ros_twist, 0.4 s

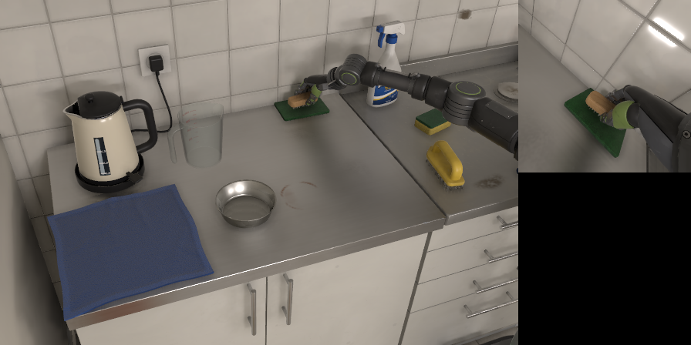R 377 -760 42, 20 -9 -98, 19 -97 13, 31, tips 15 53 110, 26 102 109, 6 99 115, -12 103 110, -29 96 92. Camera 1009 571 976, -26 -73 -64, -94 33 0

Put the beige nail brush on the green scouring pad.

twist: {linear: {x: -0.001, y: -0.003, z: -0.003}, angular: {x: -0.01, y: -0.02, z: -0.02}}
gripper: {position: 0.016}
thumb: {thumb_x: 0.000, thumb_y: 0.000, thumb_z: 0.000}
index: {index_x: 0.000, index_y: 0.000, index_z: 0.000}
middle: {middle_x: 0.000, middle_y: 0.000, middle_z: 0.000}
ring: {ring_x: 0.000, ring_y: 0.000, ring_z: 0.000}
little: {little_x: 0.000, little_y: 0.000, little_z: 0.000}
